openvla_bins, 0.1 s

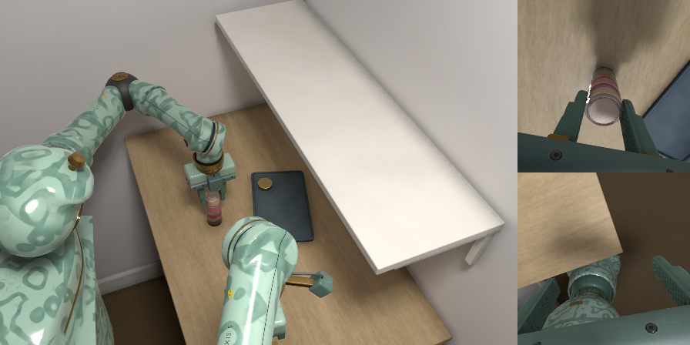R -1 238 745, -1 68 74, 24 72 -65, 110. L -114 63 1213, -1 67 74, 93 -27 25, 39. Base. Camera 1033, 1 -68 -74

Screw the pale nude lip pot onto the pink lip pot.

128 128 128 128 128 128 255 128 128 128 128 128 128 75 128 128 128
